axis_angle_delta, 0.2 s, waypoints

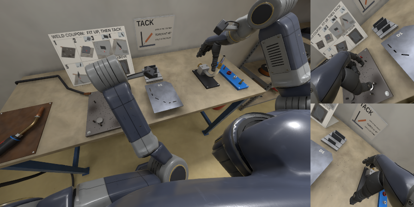R 455 -377 229, 0 0 -100, 100 0 0, 96, tips 15 -12 123, 21 106 124, 4 106 125, -13 107 122, -28 104 102. L 427 7 150, 0 0 -100, -100 0 0, 30, tips 19 -13 124, 21 -84 126, 5 -32 92, -9 -29 97, -20 -35 100. Base. Camera 102 -24 510, 56 -17 -81, -29 -96 0

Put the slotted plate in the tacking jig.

right position: 0.0 0.0 0.0; gripper: 8.2; thumb: 0.3 1.4 0.2; index: 0.1 -0.6 0.2; middle: 0.0 -1.5 0.1; ring: -0.1 -1.5 0.3; little: -0.3 -1.2 0.6
left position: 0.0 0.0 0.0; rotation: 0.87 0.49 0.02 0.1; gripper: 2.8; thumb: 0.0 0.0 0.0; index: 0.0 0.3 -0.1; middle: 0.0 0.1 -0.7; ring: 0.0 0.3 -0.7; little: 0.2 0.1 -0.2
base: 0.0 0.0 0.0
